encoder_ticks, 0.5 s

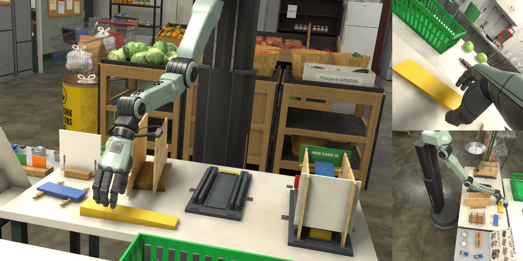R joints -3 34 51 7 -49 -18, 790 75 63, 2 -6 -100, 96 30 0, 73, tips 20 10 149, 27 102 150, 5 101 150, -16 102 145. Torso joints 761. Base. Camera 1731 781 624, -86 -43 -29, -46 88 7
2010,2434,2632,2129,1495,1842,73,20,10,149,27,102,150,5,101,150,-16,102,145,761,0,0,2048

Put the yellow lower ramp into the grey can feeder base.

2010,2433,2639,2128,1489,1843,73,20,10,149,27,102,150,5,101,150,-16,102,145,751,0,0,2048
